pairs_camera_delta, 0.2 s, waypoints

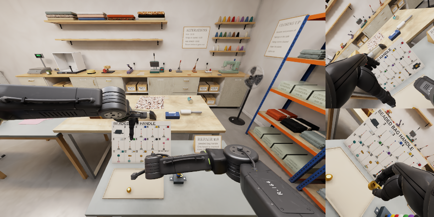R -67 314 564, -1 86 52, -23 -51 83, 11, tips 13 27 104, 20 50 105, 6 51 105, -8 34 49, -18 35 44. L -122 88 464, 0 86 51, 2 51 -86, 81, tips 13 10 103, 18 -89 104, 3 -90 105, -11 -90 102, -24 -88 86. Base. Camera 735, 0 -86 -51

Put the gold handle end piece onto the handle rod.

R: position x=+44 y=-55 z=-21 rotation rx=-0.6 ry=+2.4 rz=+0.8 grip=-11 thumb thumb_x=+1 thumb_y=+12 thumb_z=-4 index index_x=-1 index_y=-6 index_z=-2 middle middle_x=-1 middle_y=-7 middle_z=-3 ring ring_x=-1 ring_y=+1 ring_z=-2 little little_x=+0 little_y=+0 little_z=+0 | L: position x=+0 y=+0 z=+0 rotation rx=+0.0 ry=-0.1 rz=+0.0 | base forward=+0 left=+0 turn_left=+0.0
